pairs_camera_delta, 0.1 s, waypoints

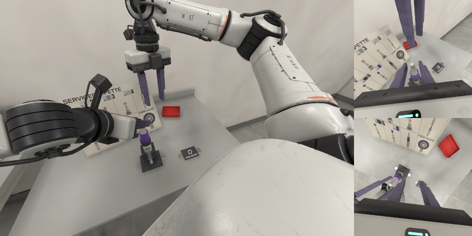R -84 -72 446, -1 76 65, 76 -42 49, 52. L -128 14 418, 21 0 98, 96 17 -20, 40. Base. Head -43 41. Camera 552, 0 -75 -66

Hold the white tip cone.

R: position x=-1 y=+0 z=+0 rotation rx=+0.2 ry=-0.1 rz=-0.2 | L: position x=+0 y=+1 z=-1 rotation rx=+0.0 ry=-0.2 rz=-0.1 grip=-40 | base forward=+0 left=+0 turn_left=+0.0 | head pan=+0.1 tilt=+0.0
